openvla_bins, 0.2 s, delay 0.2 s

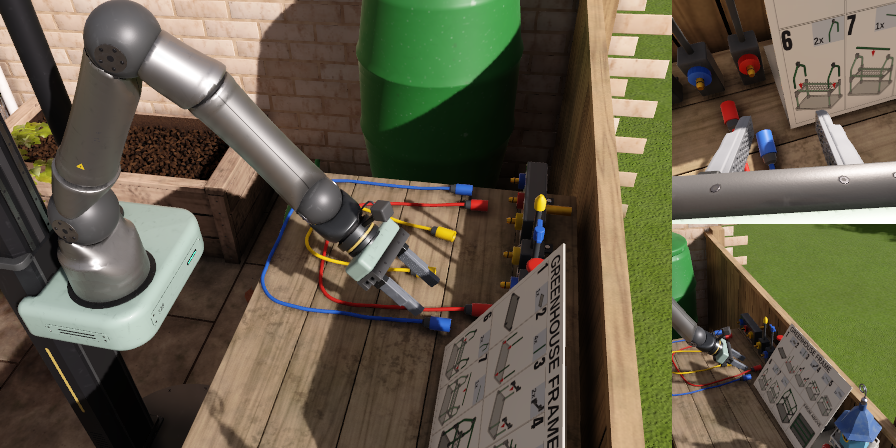R 138 109 1048, 75 66 7, -46 60 -65, 57. Base. Camera 1754, -8 -75 -66

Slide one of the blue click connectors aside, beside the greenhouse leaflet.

131 130 132 129 118 123 133 128 128 128
